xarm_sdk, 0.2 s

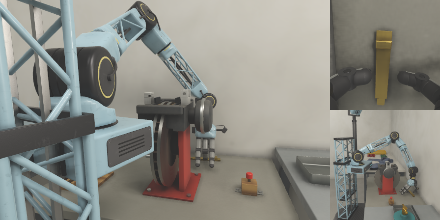R 724 -16 16, -1 -1 -100, -93 -37 1, 40, tips 0 -33 158, 30 123 159, 0 30 160, -30 123 159. Base. Camera -250 -440 414, 82 55 -15, 56 -83 -2
arm.set_servo_cartesian([724.1, -16.4, 15.8, 179.5, -0.4, -68.1])
arm.set_gripper_position(224)
arm.move_thumb(0.0, -33.1, 158.1)
arm.move_index(30.3, 122.8, 158.8)
arm.move_middle(0.0, 30.3, 160.0)
arm.move_ring(-30.3, 122.7, 158.8)
base.move(0.0, 0.0, 0.0)

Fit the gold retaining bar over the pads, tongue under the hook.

arm.set_servo_cartesian([724.4, -16.3, 5.3, 179.6, -0.4, -68.1])
arm.set_gripper_position(226)
arm.move_index(30.3, 124.8, 156.9)
arm.move_middle(0.0, 30.9, 160.0)
arm.move_ring(-30.3, 125.2, 156.4)
